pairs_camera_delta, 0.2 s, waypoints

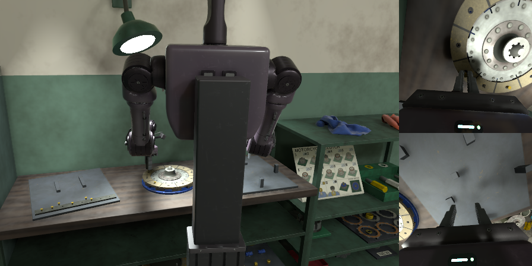R 220 113 1594, -2 96 29, 100 4 -4, 45. L -252 169 1592, -2 96 29, 60 25 -76, 8. Base. Camera 689, 3 -96 -29

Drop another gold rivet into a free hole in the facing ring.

R: position x=+0 y=+0 z=+1 rotation rx=+0.2 ry=-0.5 rz=+0.3 | L: position x=+0 y=+9 z=+3 rotation rx=-0.1 ry=+0.1 rz=+0.1 grip=-8 | base forward=+0 left=+0 turn_left=+0.0
